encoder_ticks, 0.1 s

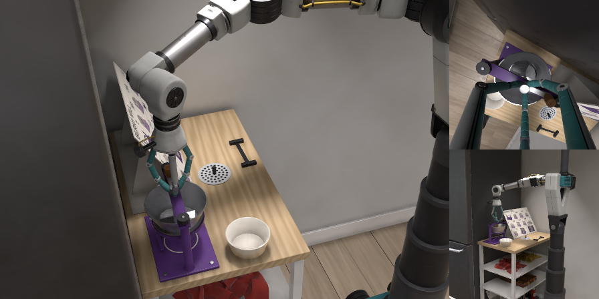R joints 93 24 -112 52 -78 75 -58, 690 -160 192, 2 -3 -100, -9 -99 3, 16, tips 0 -13 197, 11 8 198, -13 10 198. Torso joints 526. Base. Camera 857 849 1109, -23 -75 -62, -95 32 -4
3104,2319,775,2645,1165,2903,1391,16,0,-13,197,11,8,198,-13,10,198,526,0,0,2048

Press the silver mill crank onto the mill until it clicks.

3102,2317,776,2642,1165,2903,1396,53,0,22,180,-34,-19,170,33,-19,170,526,0,0,2048
